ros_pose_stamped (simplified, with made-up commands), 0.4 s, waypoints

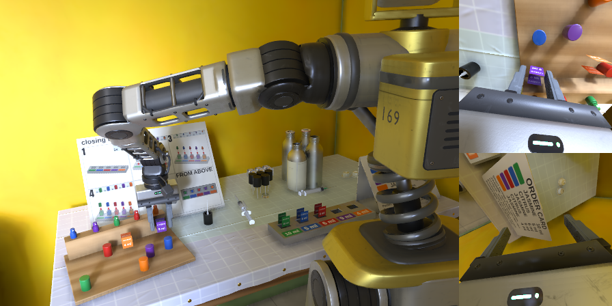R 467 -290 981, 37 7 -93, 91 17 37, 110. L 360 484 801, 0 -1 -100, -21 98 -1, 39. Base. Camera -532 367 1293, 94 -9 -31, -11 -99 -4
right_pose: {position: {x: 0.4669, y: -0.2896, z: 0.9807}, orientation: {x: 0.629, y: 0.754, z: 0.145, w: 0.121}}
right_gripper: {position: 0.1100}
left_pose: {position: {x: 0.3601, y: 0.4838, z: 0.8007}, orientation: {x: 0.105, y: -0.994, z: 0.003, w: 0.001}}
left_gripper: {position: 0.0385}
base: {forward: 0.0000, left: 0.0000, turn_left: 0.000}

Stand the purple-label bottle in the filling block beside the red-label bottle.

right_pose: {position: {x: 0.4669, y: -0.2898, z: 0.9807}, orientation: {x: 0.629, y: 0.754, z: 0.145, w: 0.121}}
left_pose: {position: {x: 0.3601, y: 0.4840, z: 0.8072}, orientation: {x: 0.105, y: -0.994, z: 0.001, w: -0.003}}
left_gripper: {position: 0.0225}
base: {forward: -0.0002, left: 0.0000, turn_left: 0.000}
